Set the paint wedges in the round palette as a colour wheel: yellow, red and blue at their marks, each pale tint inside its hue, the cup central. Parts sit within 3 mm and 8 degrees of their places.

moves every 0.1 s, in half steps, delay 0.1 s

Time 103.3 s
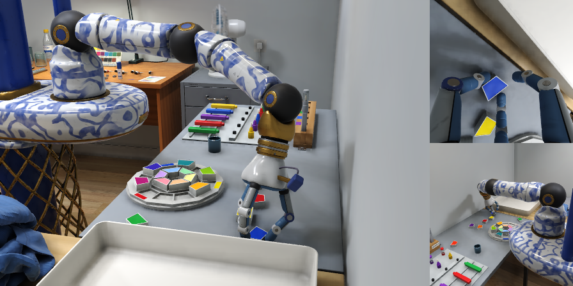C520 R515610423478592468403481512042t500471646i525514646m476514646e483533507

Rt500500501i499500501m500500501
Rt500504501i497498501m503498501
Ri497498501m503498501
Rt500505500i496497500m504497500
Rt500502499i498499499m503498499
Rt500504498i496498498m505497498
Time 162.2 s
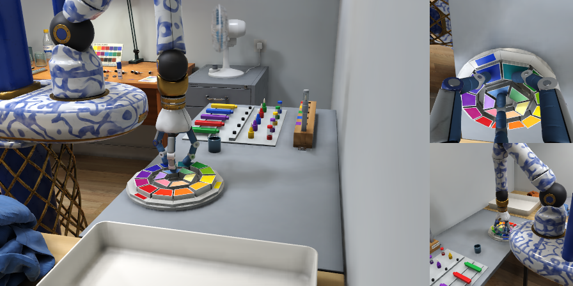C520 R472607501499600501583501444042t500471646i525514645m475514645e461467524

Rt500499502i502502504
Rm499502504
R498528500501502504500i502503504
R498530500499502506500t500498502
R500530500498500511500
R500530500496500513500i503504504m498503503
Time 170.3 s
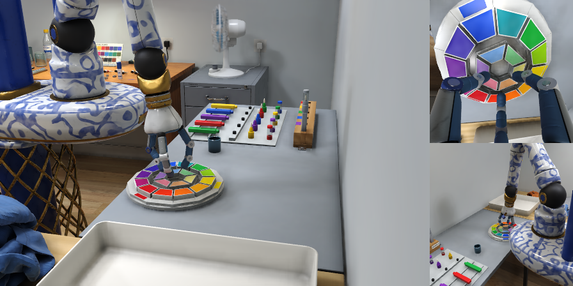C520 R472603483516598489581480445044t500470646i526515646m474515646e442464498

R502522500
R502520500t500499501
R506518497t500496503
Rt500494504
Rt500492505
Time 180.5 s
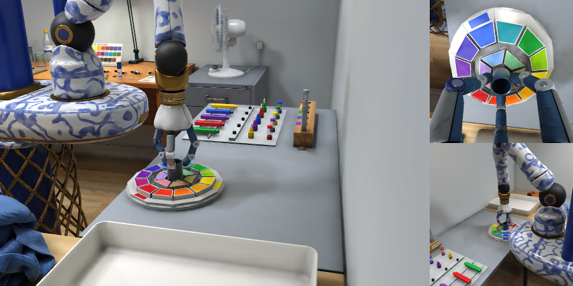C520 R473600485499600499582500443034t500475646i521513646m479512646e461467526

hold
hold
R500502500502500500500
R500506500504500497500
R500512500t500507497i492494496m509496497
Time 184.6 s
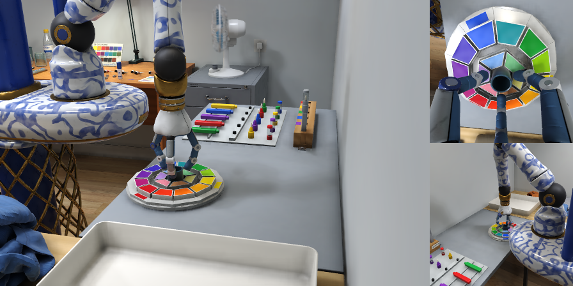C520 R473602485500600500582500443055t500464646i530517646m470517646e462468523

R506414525t500482500i517510500m483510500
R509412539t500482500i517510500m483510500
R511424549t500483500i517509500m484510500
R509438551498500502500t500483500i516509500m484509500
R507458541t500482500i516509500m484509500
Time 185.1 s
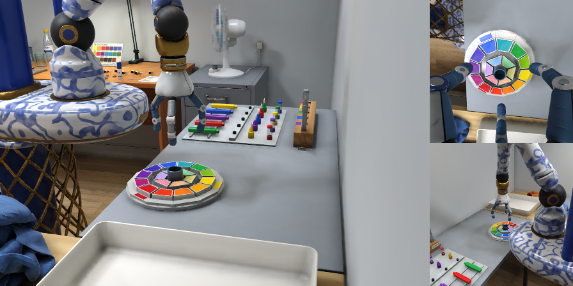C520 R475580494501600500582499443111t500436647i555532647m445532647e447455538

R505474528t500488500e478490524
R504488511
R503496504t500498500
hold
hold
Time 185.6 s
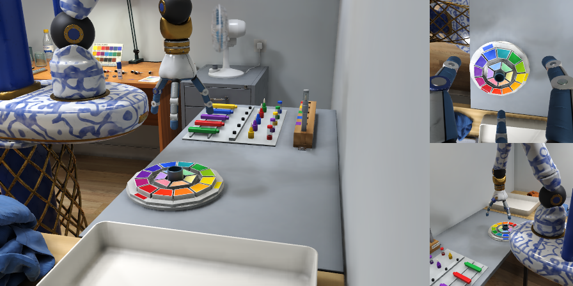C520 R476574500500600500582500443143t500418647i571541647m429541647e441452544

hold
hold
hold
hold
hold
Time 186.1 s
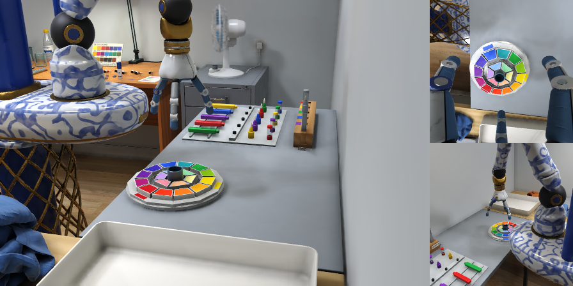C520 R476574500500600500582500443143t500418647i571541647m429541647e441452544

hold
hold
hold
hold
hold
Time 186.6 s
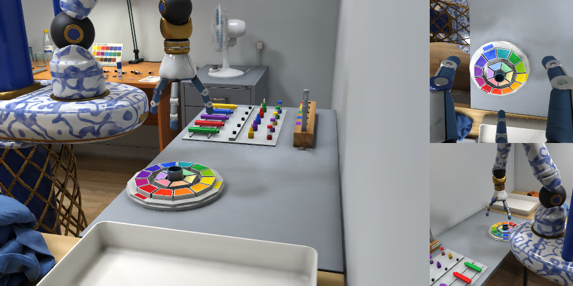C520 R476574500500600500582500443143t500418647i571541647m429541647e441452544

done
